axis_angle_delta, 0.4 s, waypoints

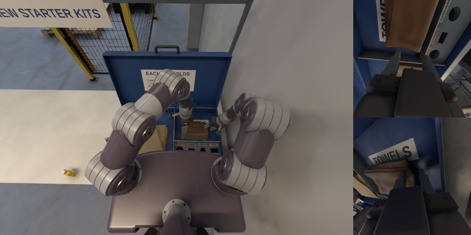R 404 -225 845, 6 39 -92, -16 -90 -39, 38. L 375 -52 930, -14 -1 -99, -99 -1 14, 60. Base. Head 0 62. Camera 7 -2 1749, 47 0 -88, 0 -100 0

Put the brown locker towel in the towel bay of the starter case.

right position: 0.0 0.0 -0.2; rotation: -0.77 -0.54 -0.33 0.1
left position: 0.0 0.0 0.0
